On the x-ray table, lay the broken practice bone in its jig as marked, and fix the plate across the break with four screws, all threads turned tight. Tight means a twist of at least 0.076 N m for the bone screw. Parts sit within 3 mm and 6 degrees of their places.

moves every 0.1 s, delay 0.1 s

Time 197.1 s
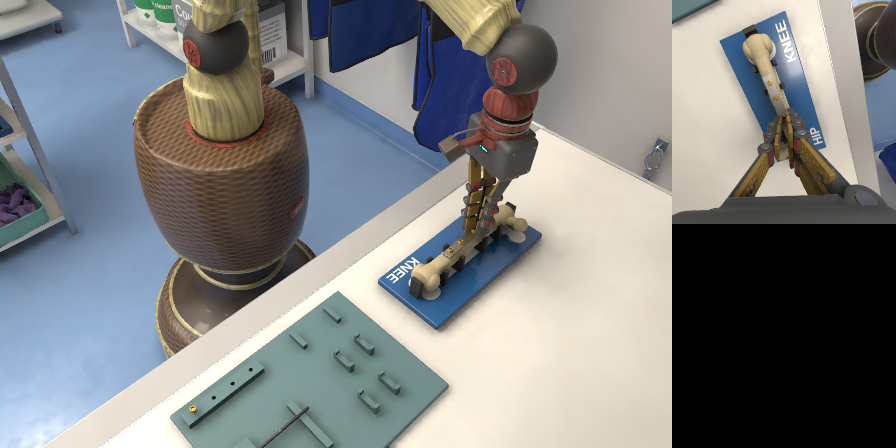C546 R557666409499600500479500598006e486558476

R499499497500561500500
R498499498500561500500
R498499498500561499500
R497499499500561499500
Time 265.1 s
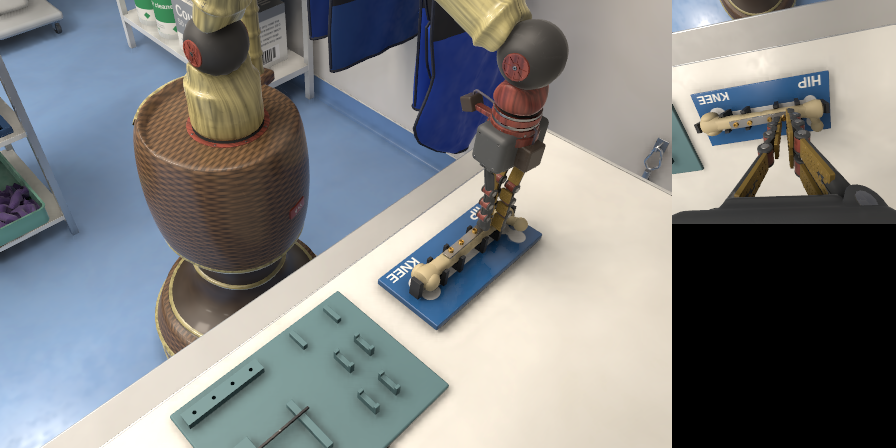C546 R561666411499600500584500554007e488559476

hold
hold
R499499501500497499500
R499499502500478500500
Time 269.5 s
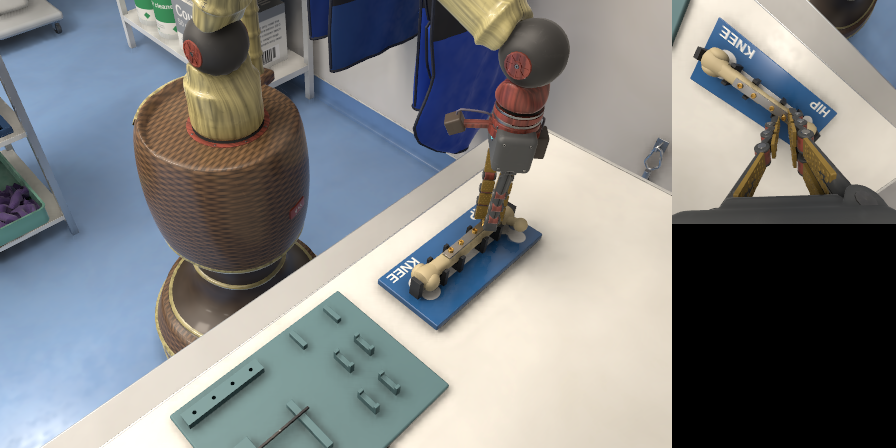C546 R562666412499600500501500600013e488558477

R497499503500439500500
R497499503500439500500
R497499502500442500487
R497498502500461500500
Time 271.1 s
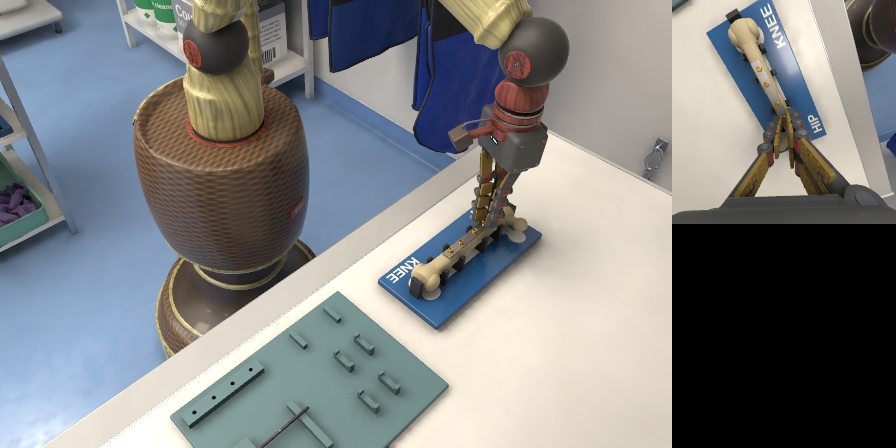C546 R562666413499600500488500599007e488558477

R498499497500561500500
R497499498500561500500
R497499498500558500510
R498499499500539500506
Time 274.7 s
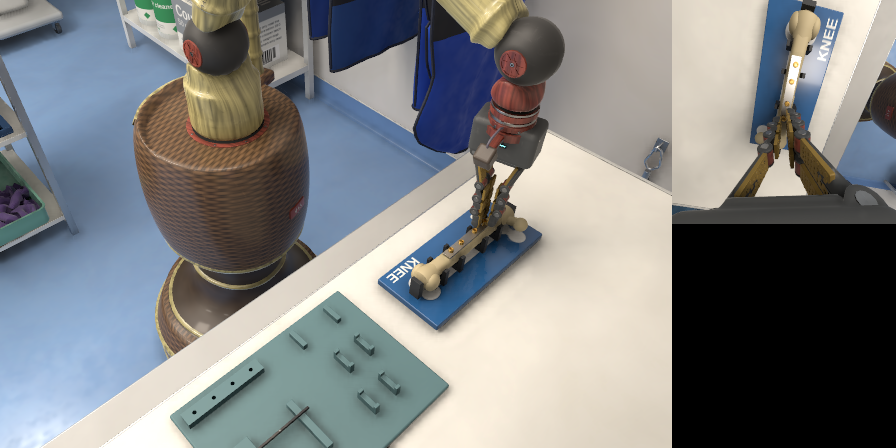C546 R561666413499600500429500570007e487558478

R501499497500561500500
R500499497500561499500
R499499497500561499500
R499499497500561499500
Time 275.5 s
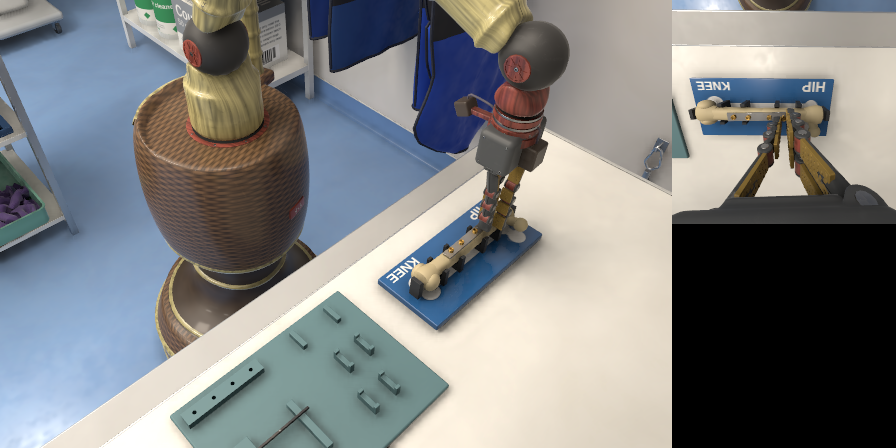C546 R561666411499600501581500559007e488559476

R499499500499503500500
hold
hold
R499497501500497499500
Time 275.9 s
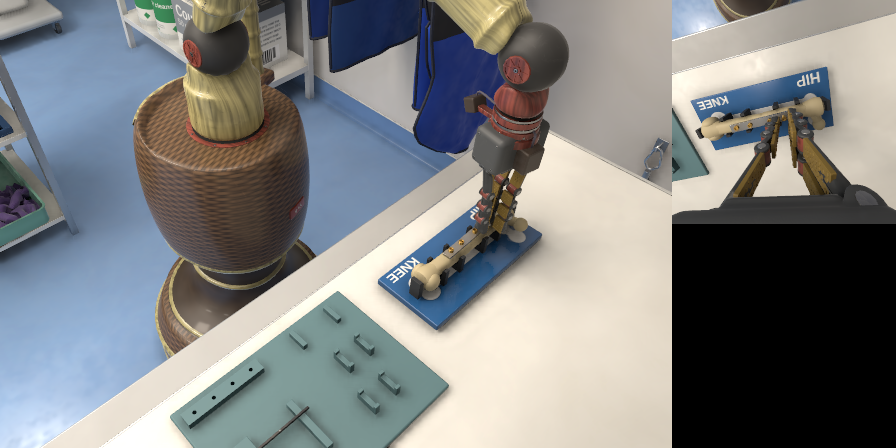C546 R561666411499600500585501553013e488559476

R500498502500477499500
R501498503500454500500
R501499503500442501500
R501498503500440500500
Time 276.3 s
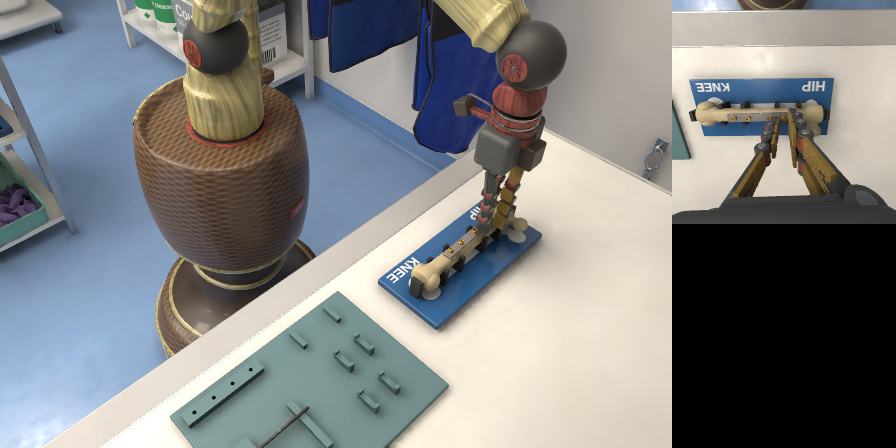C546 R561666412499600500554500584013e488559477

R500498504500439500500
R499498504500439500500
R498499504500439500500
R498499503500439500500
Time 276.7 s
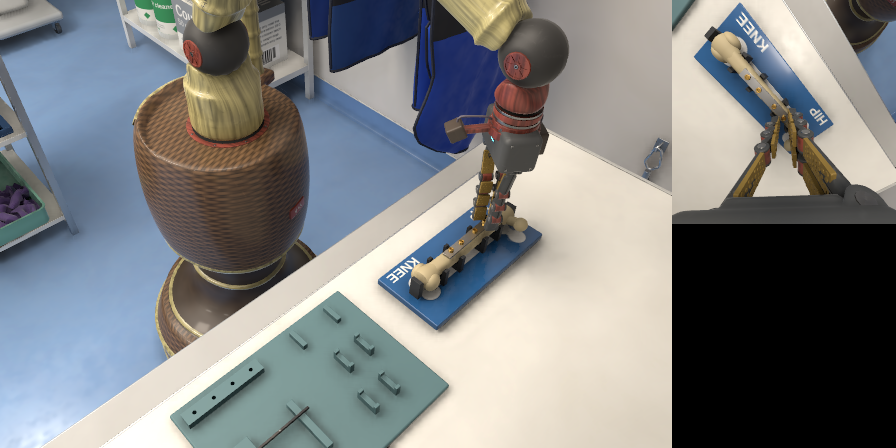C546 R562666413499600500469499595013e487558477

R497498503499439500500
R496498503499441500487
R497498502500461500500
hold
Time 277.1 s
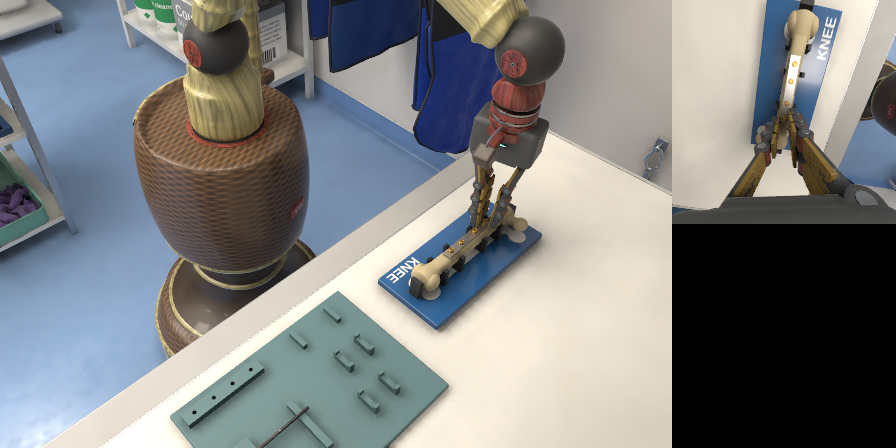C546 R561666414499600500408500539013e487558478

R499499500500497500500
hold
R499498501500500500500
hold
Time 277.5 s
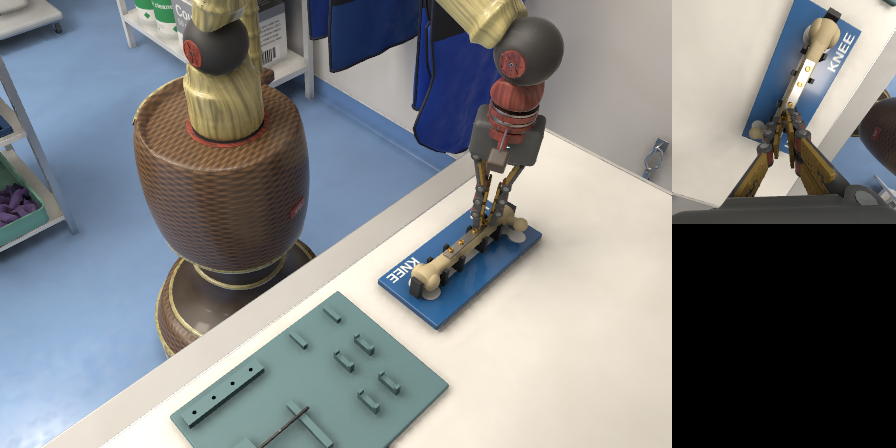C546 R561666414499600500406499533008e487558478

hold
R499498501500503500500
R500498500500523500500
R501498499500546500500
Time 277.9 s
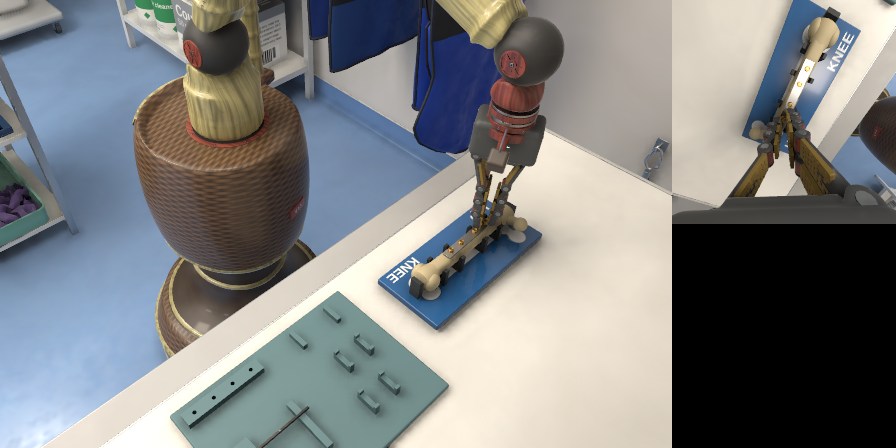C546 R561666414499600500408499538007e487558478

R502498498500558500500
R502499498500560500500
R501499498500561499500
R500498497500561499500
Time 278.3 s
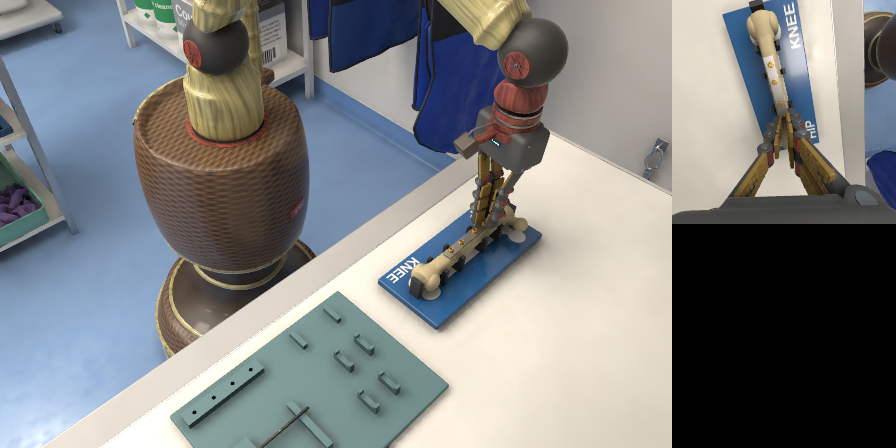C546 R562666413499600500466499594007e488558477

R499498497500561499500
R499498497500561500500
R498499498500561500500
R497499498500558500510
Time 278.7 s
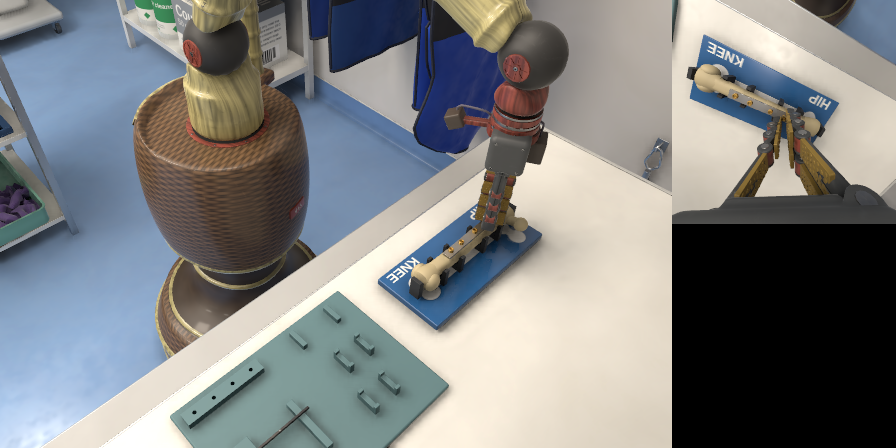C546 R561666411499600500552500585007e488559476

R498498499500539500506
hold
hold
R499498501499497499500
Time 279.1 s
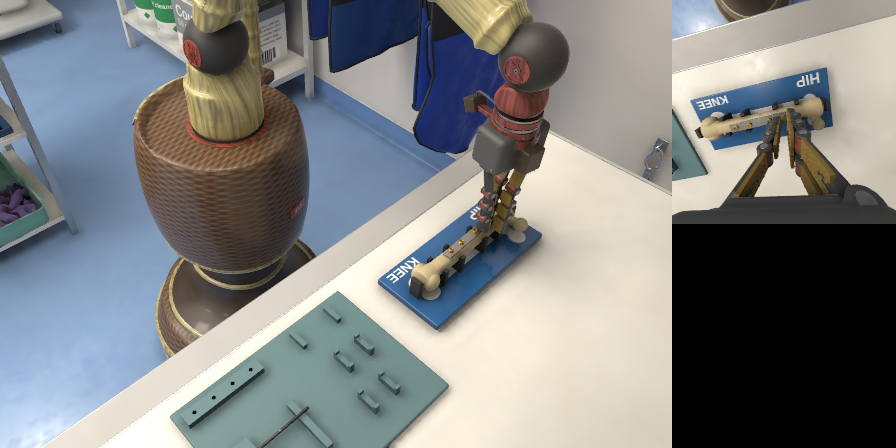C546 R561666411499600501584501554011e488559476

R499498502499478499500
R500498503500455500500
R501499503500442501500
R502499503500439500500
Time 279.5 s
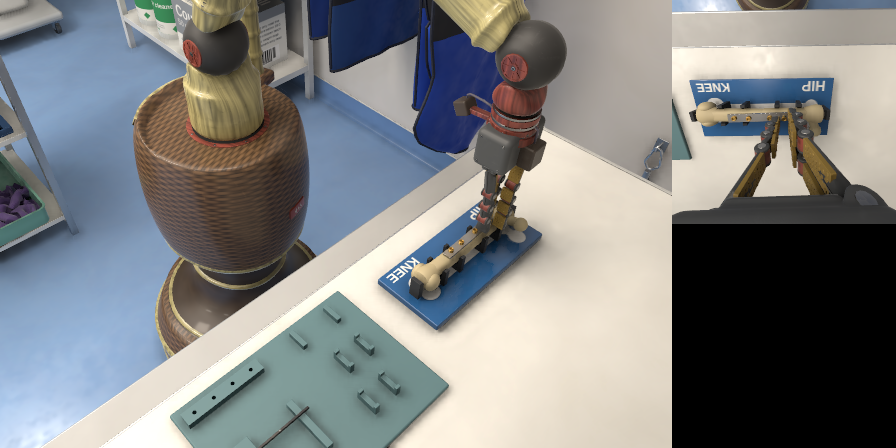C546 R561666411499600500554500584013e488559477

R500499504500439500500
R498498504500439500500
R498498504500439500500
R498498503500439500500
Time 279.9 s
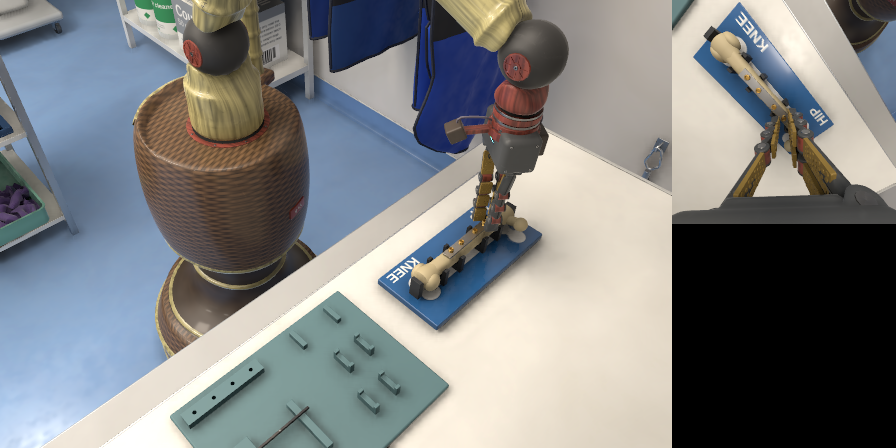C546 R562666413499600500480499598013e488558477

R497499503499439500500
R497499503499441500487
R497498502500461500500
R498498501500485500500
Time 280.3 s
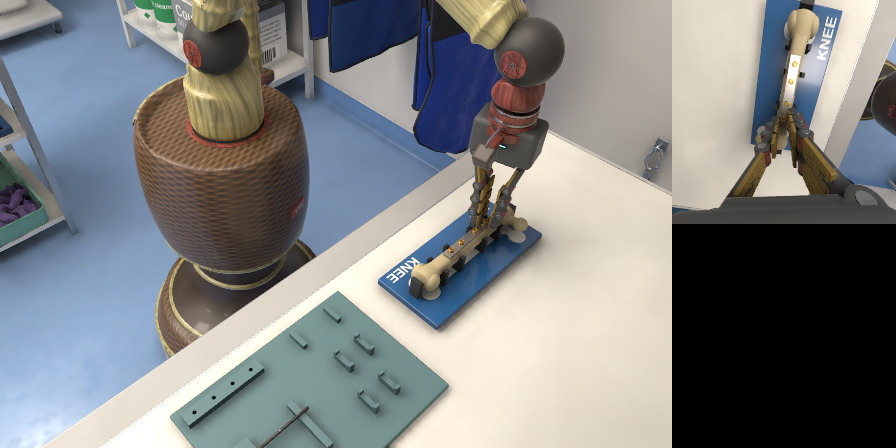C546 R561666414499600500408500539013e487558478

R499498500500497500500
hold
hold
hold
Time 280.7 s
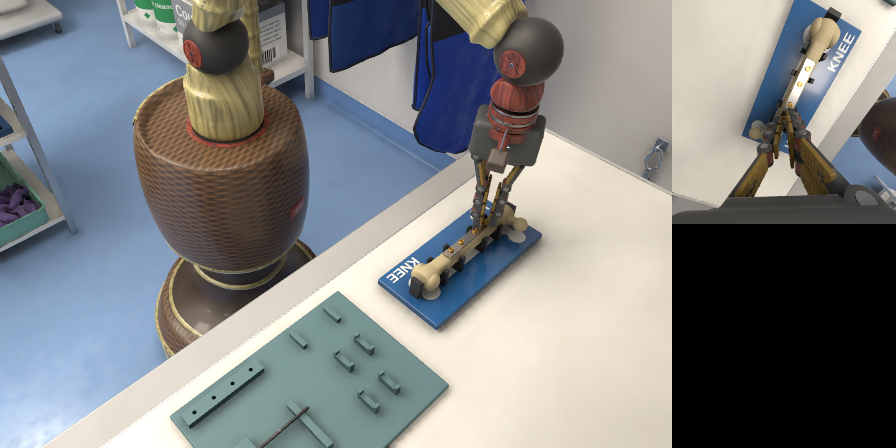C546 R561666414499600500406499533008e487558478

hold
R499498501500503500500
R500498500500523500500
R501498499500546500500
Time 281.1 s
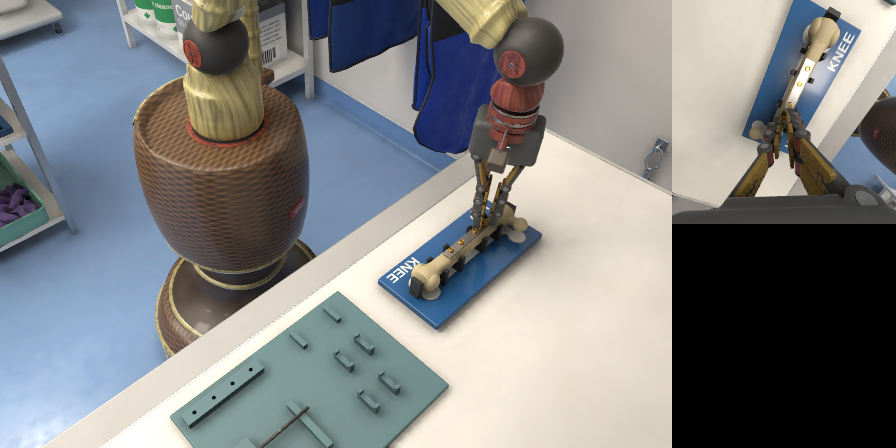C546 R561666414499600500408499538007e487558478

R502499498500558500500
R501499498500560500500
R500499498500561499500
R500499497500561499500
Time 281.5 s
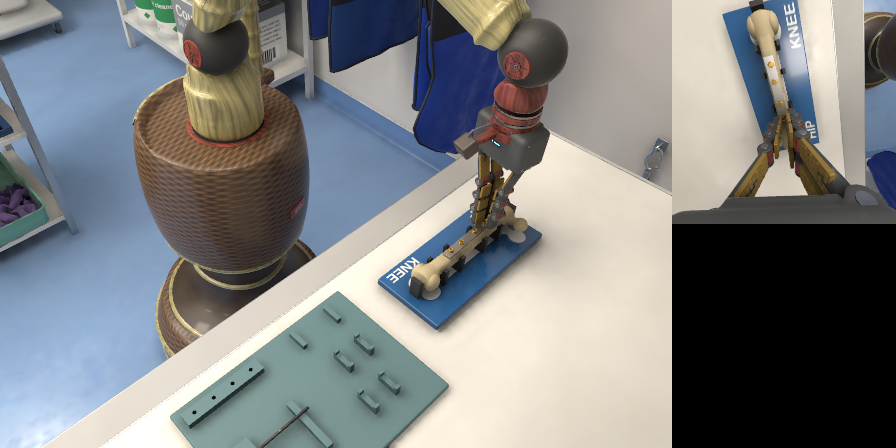C546 R562666413499600500466499594007e488558477

R499499497500561500500
R499499497500561500500
R498499498500561499500
R497499498500558499510
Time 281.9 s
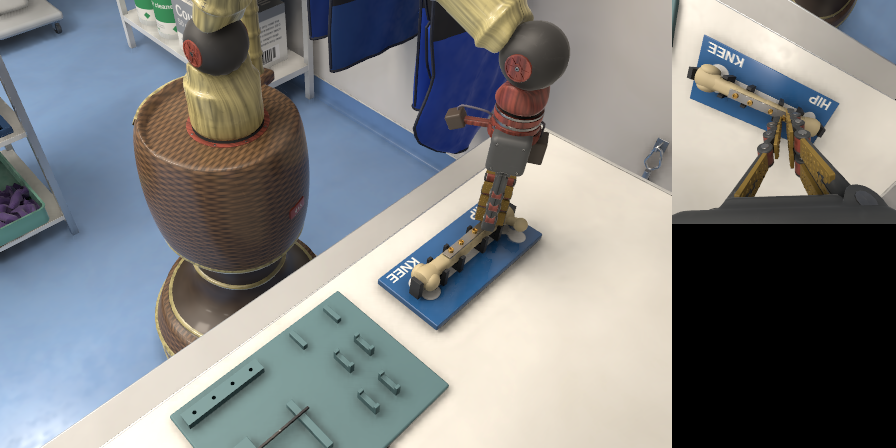C546 R561667411499600500552500585007e488559476

R498498499500539500506
R499498500500516500500
hold
hold
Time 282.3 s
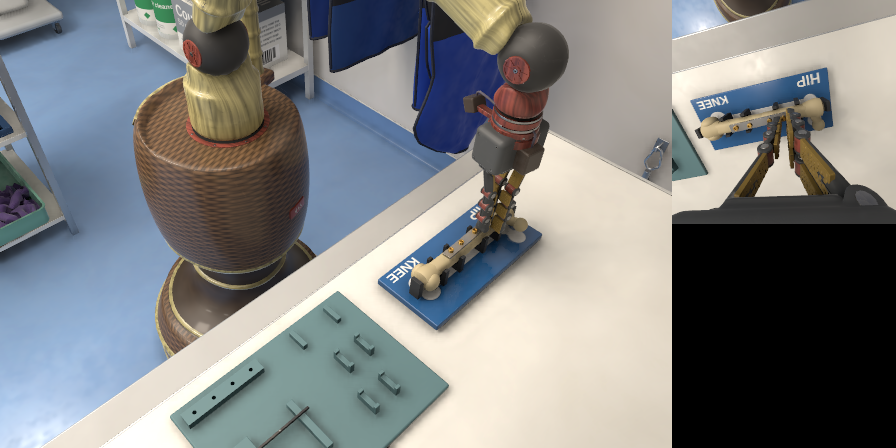C546 R561667411499600500585501553010e488559476

hold
R499498501500497500500
R500498501500478500500
R501498502500454500500
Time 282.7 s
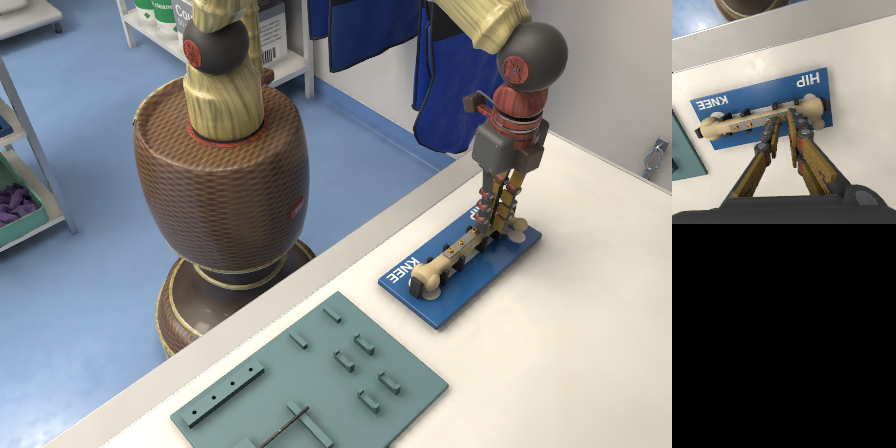C546 R561666411499600500582500557013e488559476

R501498504500442500500
R500498504500439500500
R499498504499439500500
R499499504499439500500
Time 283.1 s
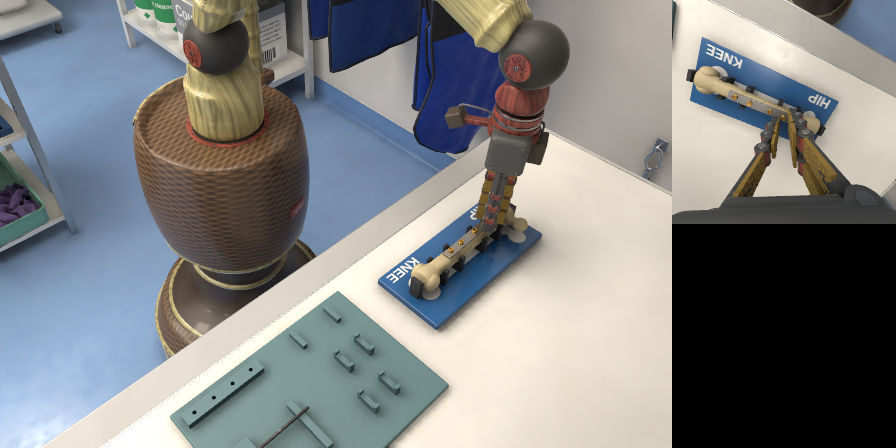C546 R562666412499600500512500599013e488558477

R499499504500439500500
R498499503500439500500
R497499502500439500500
R496498502500442500500
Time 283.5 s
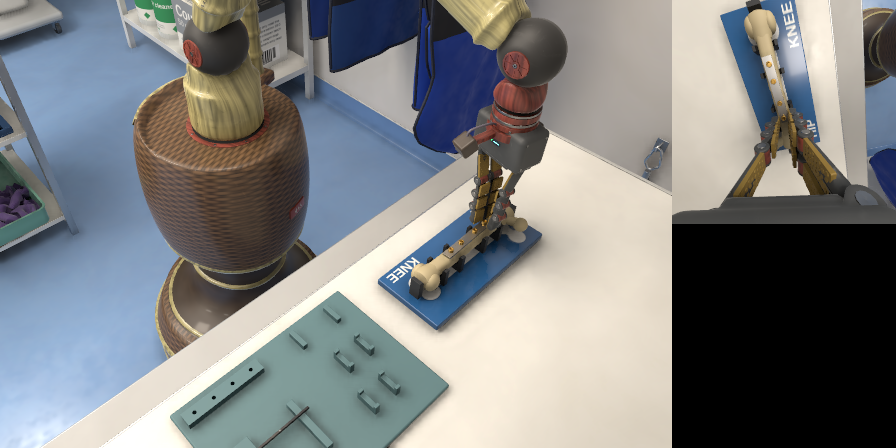C546 R561667413500600500431500572013e487558478

R497498502500461500500
R498498501500484500500
hold
hold
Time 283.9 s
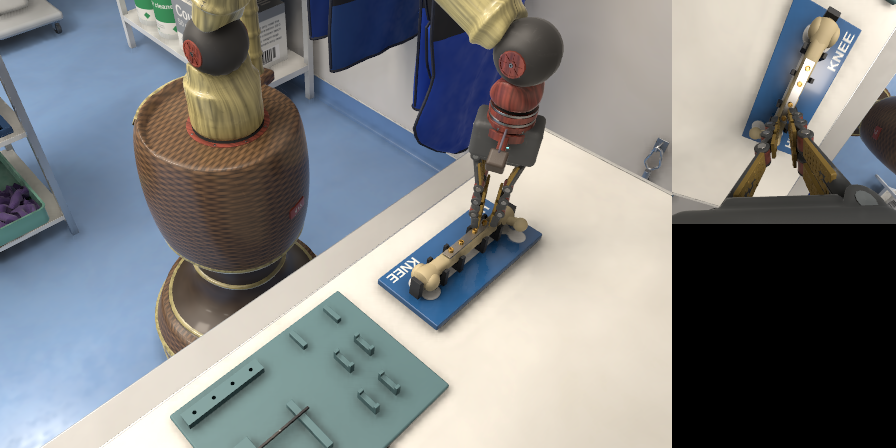C546 R561666414499600500406499533013e487558478

R499498501500501500487
hold
hold
hold
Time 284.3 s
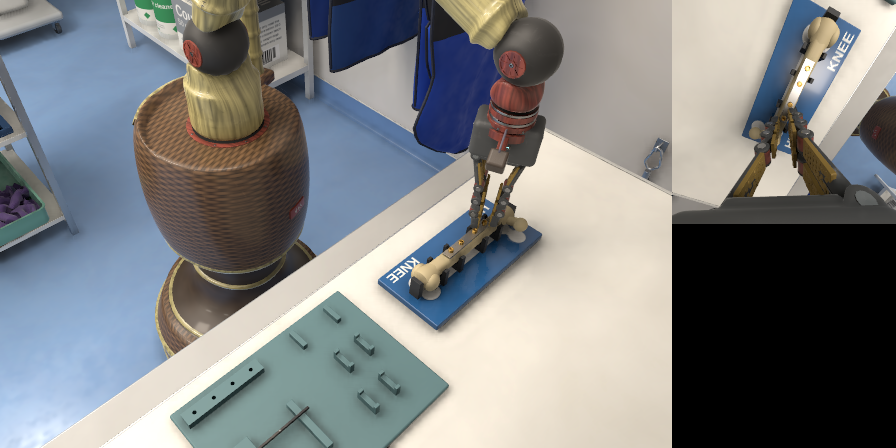C546 R561666414499600500406499534013e487558478

hold
hold
hold
hold
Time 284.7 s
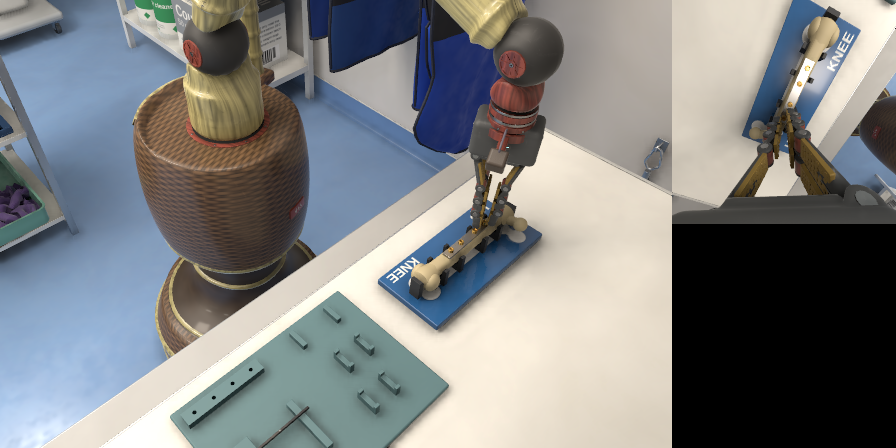C546 R561666414499600500406499534007e487558478

R499499501500502500500
R500499500500522500500
R501499499500545500500
R502499498500558500500
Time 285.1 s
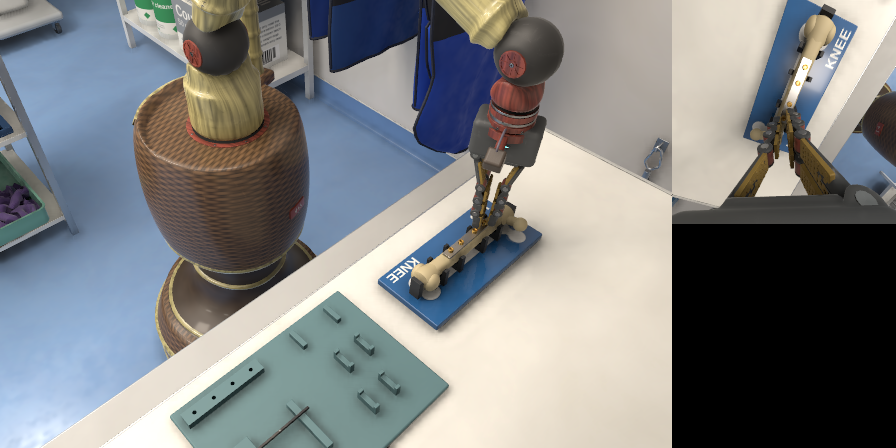C546 R561666414499600500416499554007e487558478

R501499498500561500500
R501499497500561500500
R500499497500561499500
R499499497500561499500
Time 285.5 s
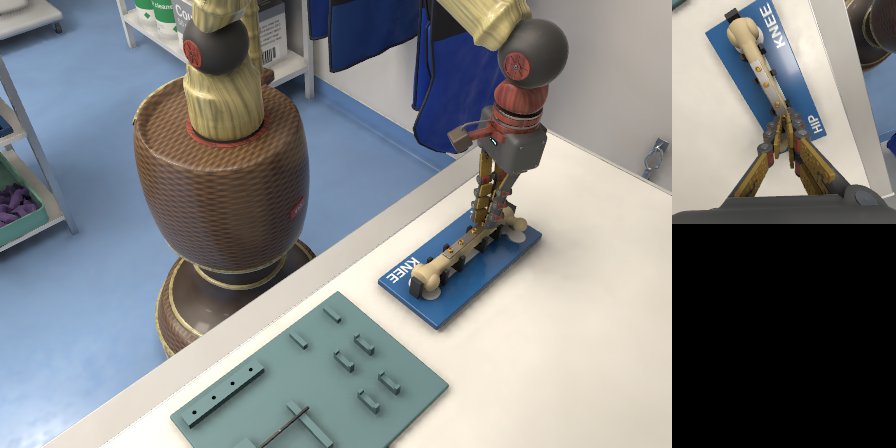C546 R562666413499600501477499597007e488559477

R498499498500561500500
R498499498500561500500
R497499498500558500510
R498499499500539500506
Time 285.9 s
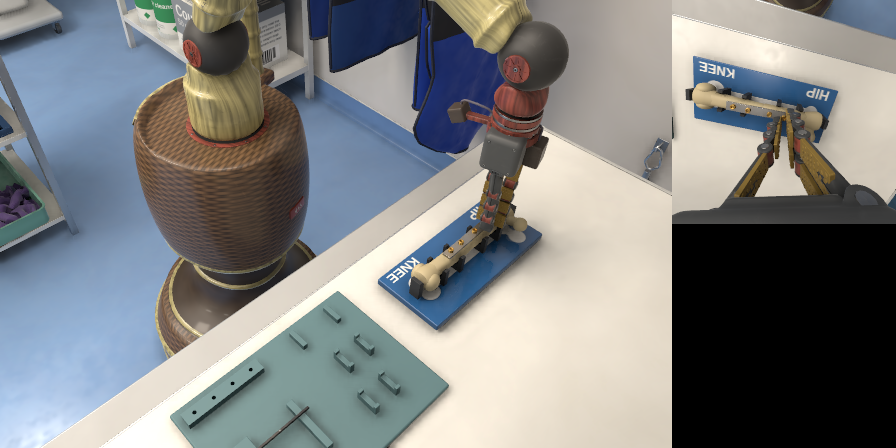C546 R561666411499600500569500572007e488559476

R499498500500516500500
hold
R499498501499497500500
R499498502499477500500
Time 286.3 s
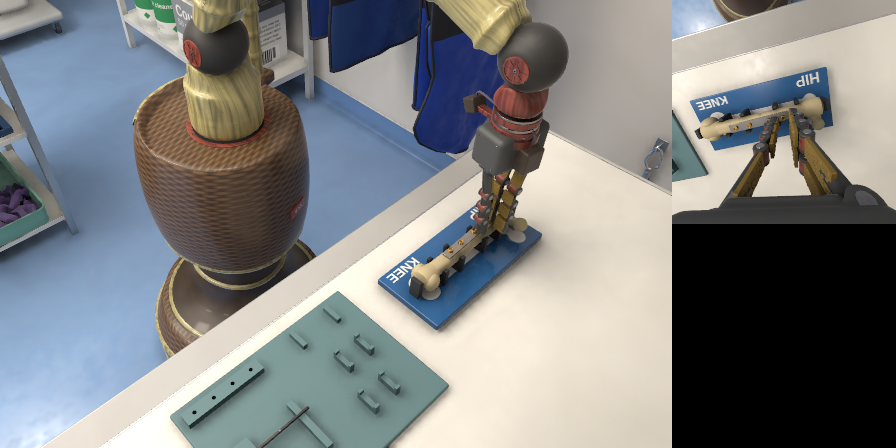C546 R561666411499600500584500554017e488559476

R501498503500454500500
R501498503500442500500
R501498503500439500500
R500498504500439500500
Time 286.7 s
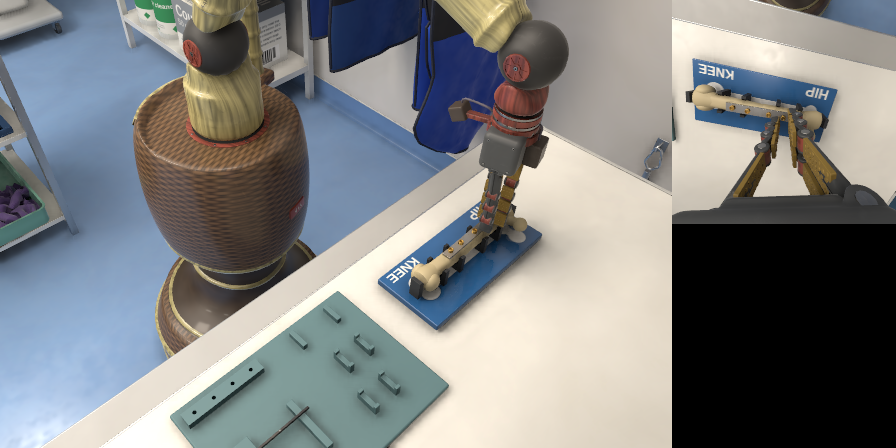C546 R562666412499600500534500594013e488559477

R499498504500439500500
R498499504500439500500
R497499503500439500500
R497499503499439500500
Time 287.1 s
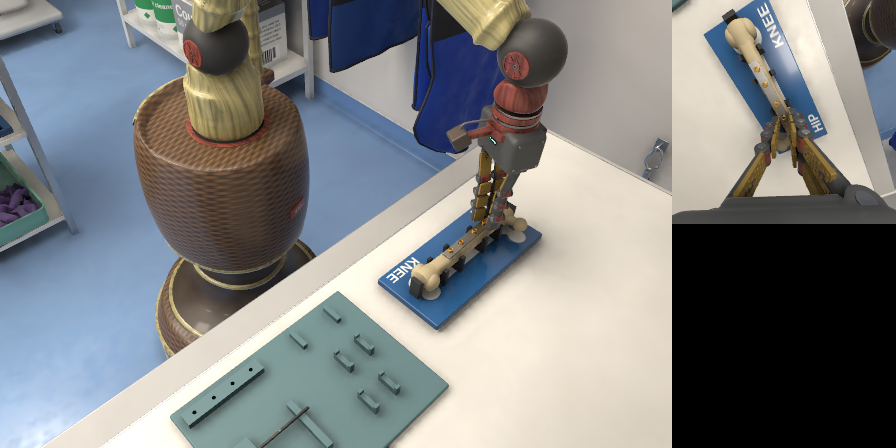C546 R562666413500600500458499591013e487558478

R497498502499442500487
R497498502500461500500
hold
R499498501500497500500
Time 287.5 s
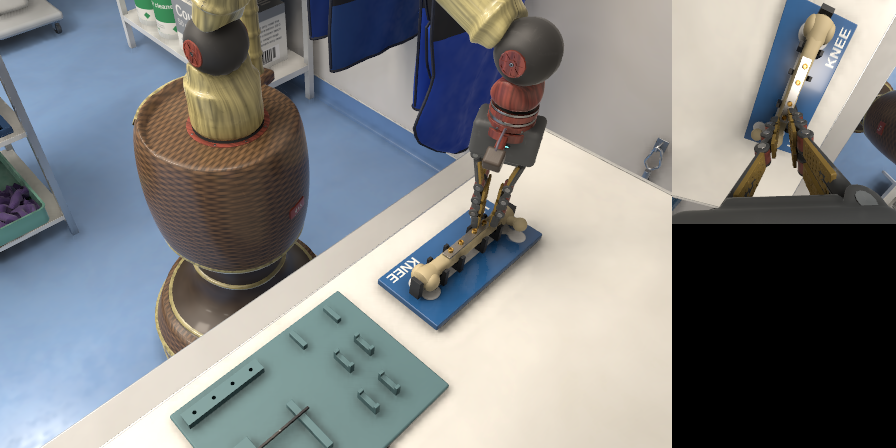C546 R561666414500600500407500536013e487558478

R499498501
hold
hold
hold
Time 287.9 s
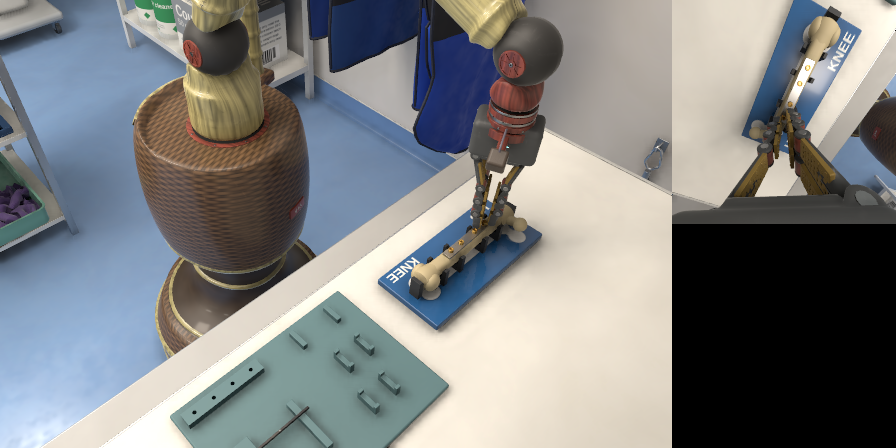C546 R561666414500600500406499534007e486558478

R499498500500503500500
R500498499500523500500
R501498499500546500500
R502499498500558500500
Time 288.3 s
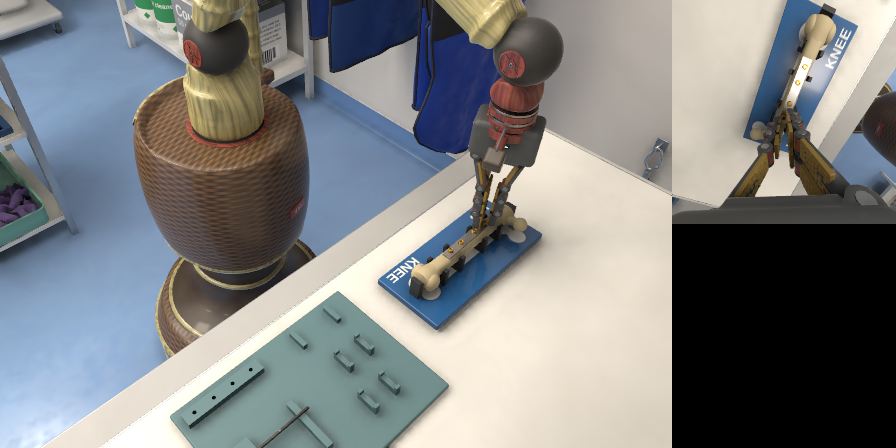C546 R561666414499600500416499554007e487558478

R501499498500560500500
R500498497500561500500
R500498497500561499500
R499499497500561499500
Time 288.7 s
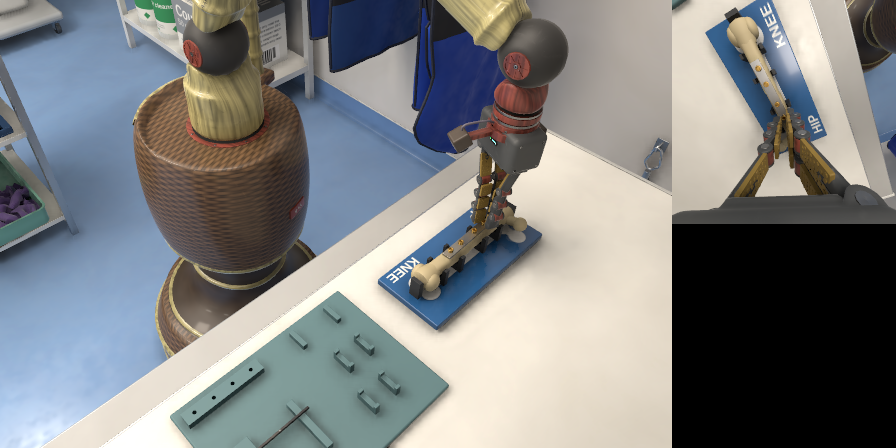C546 R562666413499600500488500599007e488559477

R498499497500561500500
R498499498500561500500
R497499498500558500510
R498498499500539499506
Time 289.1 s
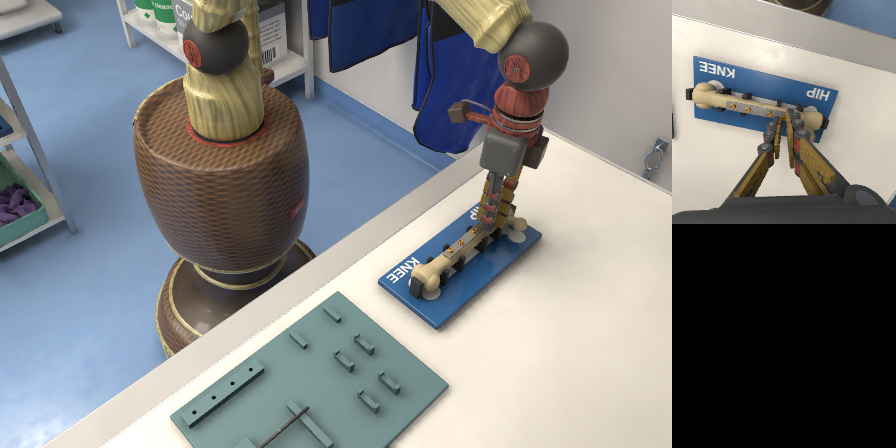C546 R561667411499600500569501572007e488559476

R498498500500516500500
R499498501500503500500
R500499501500497500500
R500499502500477500500
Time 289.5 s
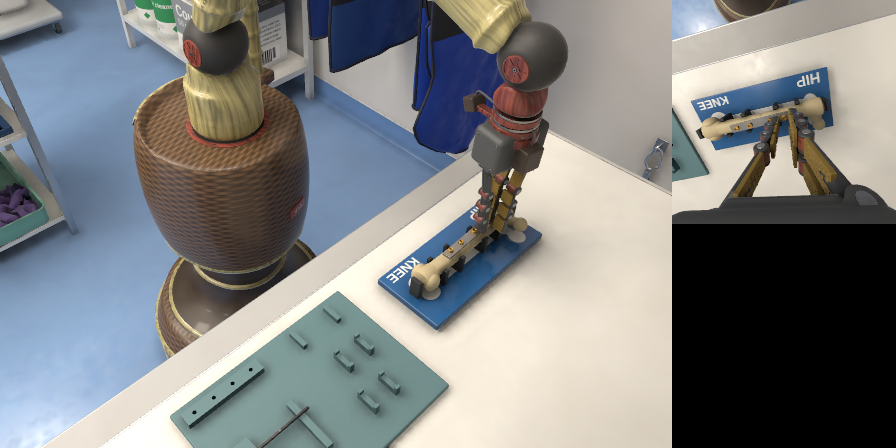C546 R561666411499600500585501553013e488559476

R501498503500454500500
R501497503500442500500
R501498504500439500500
R500498504500439500500
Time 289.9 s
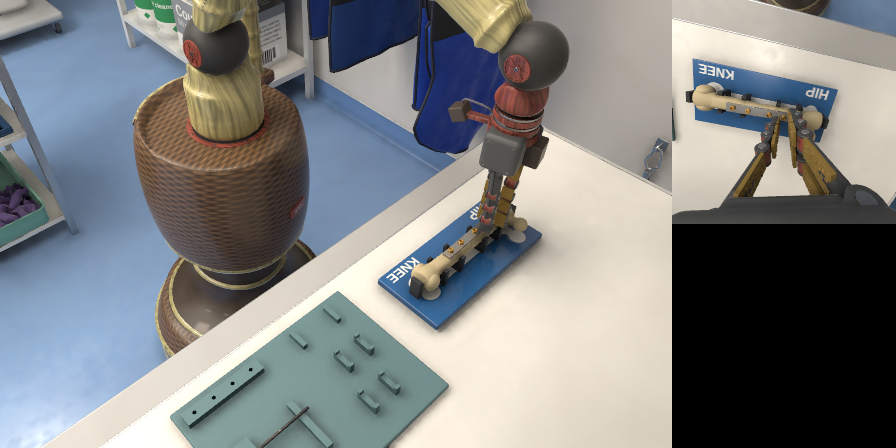C546 R562666412499600500534500594013e488559477

R499498504500439500500
R498498503500439500500
R497499503500439500500
R497499503500439500500
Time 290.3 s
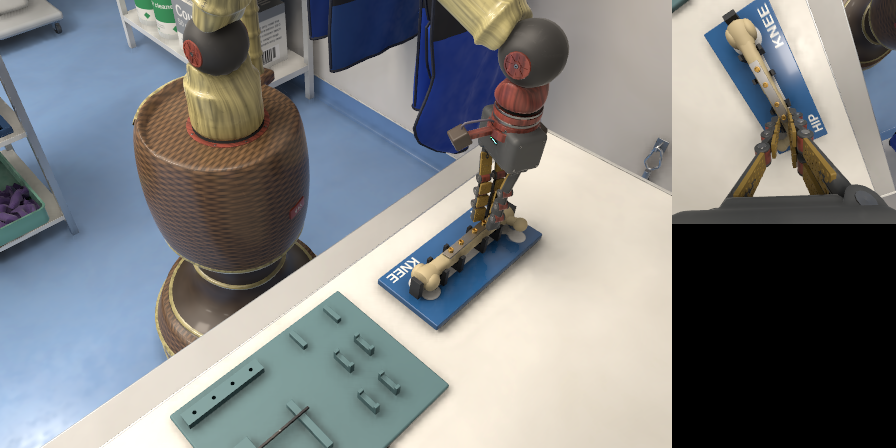C546 R561666413499600500448499586013e487558478

R497498503500442500487
R497498502500461500500
hold
R499499500500497500500
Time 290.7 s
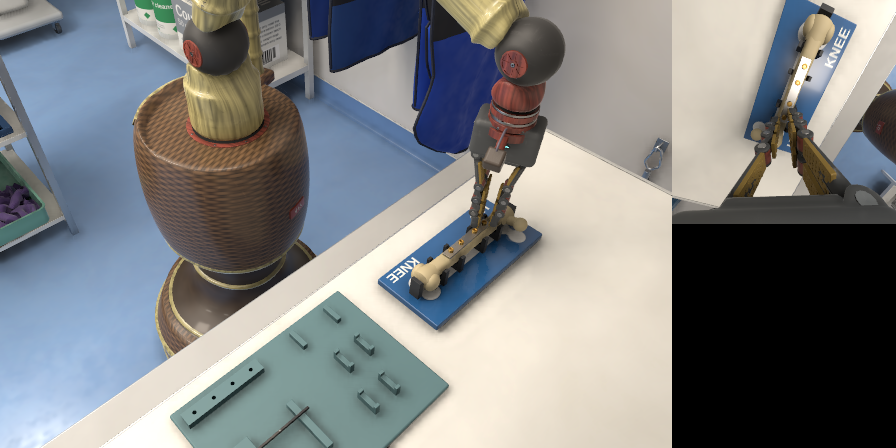C546 R561666414499600500406499534013e487558478

hold
hold
R499498501
hold
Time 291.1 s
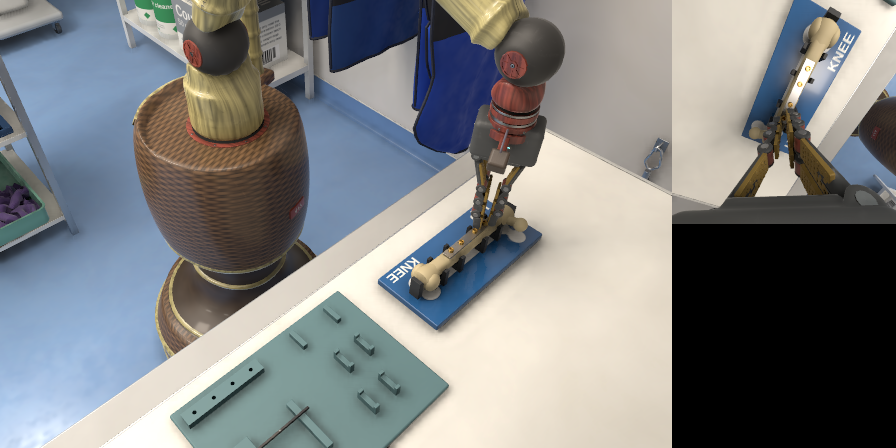C546 R561666414499600501406499534007e487558478

R499498501500503500500
R500498500500523500500
R501498499500546499500
R502498498500558499500
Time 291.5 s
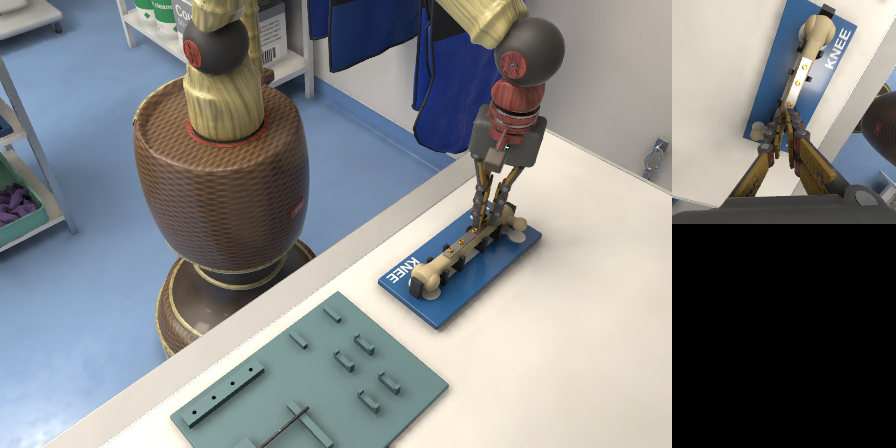C546 R561666414499600501416499554006e487558478

R501498498500560500500
R501499498500561500500
R500499497500561500500
R499498497500561500500
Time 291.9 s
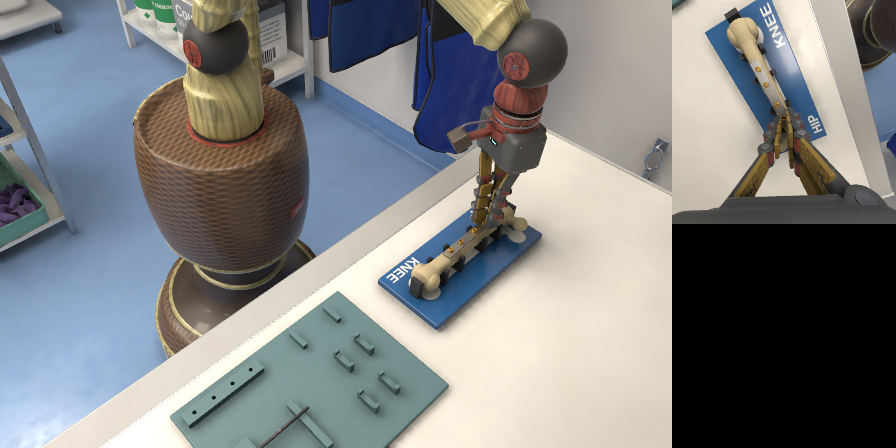C546 R562667413499600500488500599006e488559477

R498498497500561500500
R498498498500561500500
R497499498500558499510
R498498499500539499507
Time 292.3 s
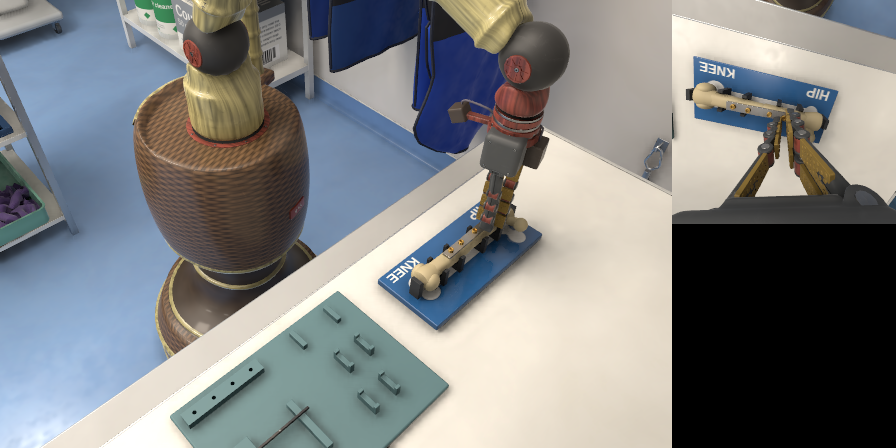C546 R561667411499600500569500572006e488559476

R498498500500516500500
hold
R500499501500497500500
R500498502500477500500
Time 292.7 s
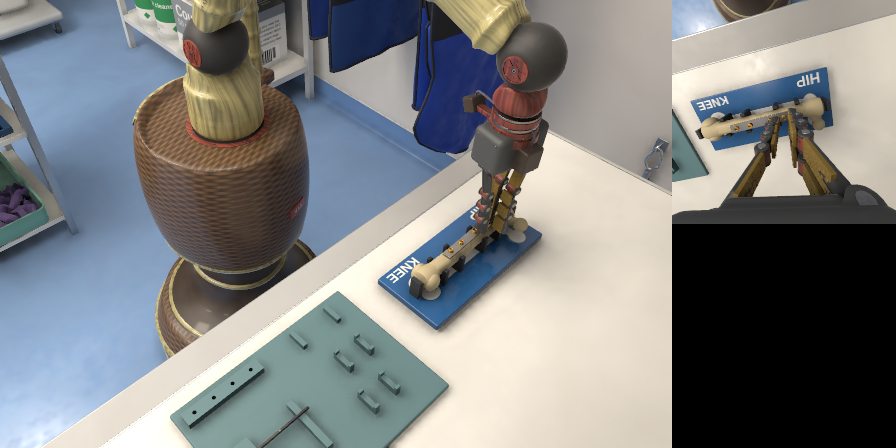C546 R561667411499600501584500554013e488559476

R501498503499454500500
R501498504499442500500
R501498504500439500500
R500498503500439500500
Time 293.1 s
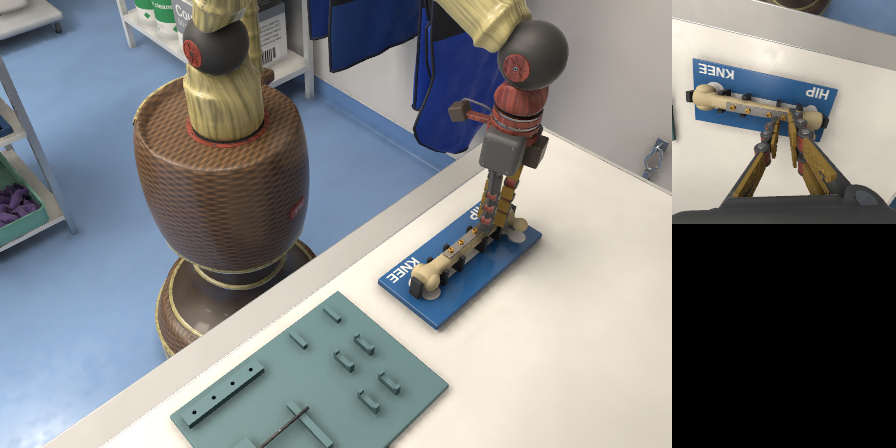C546 R562666412499600500534500594013e488559477

R499498503500439500500
R498499504500439500500
R497499504500439500500
R497499503500439500500
